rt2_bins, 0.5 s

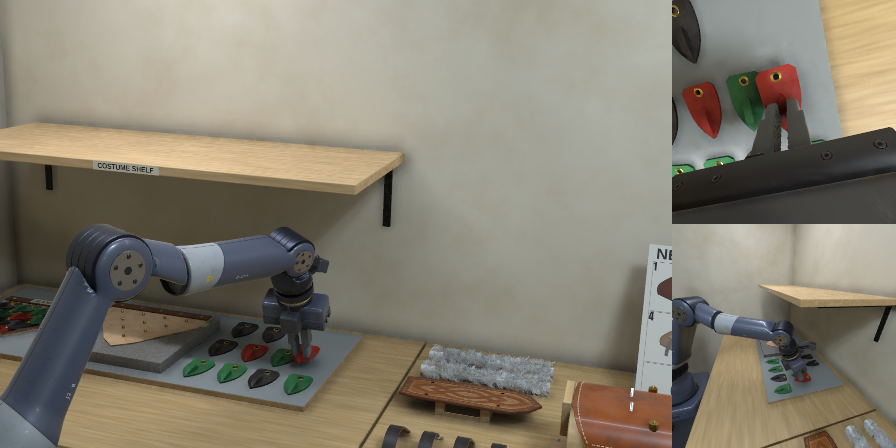R 630 -252 48, 38 2 -93, 5 -100 0, 10. Base. Camera -804 -773 684, 92 30 -25, 31 -95 3

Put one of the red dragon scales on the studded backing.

0 100 227 151 132 135 114 254 128 128 128
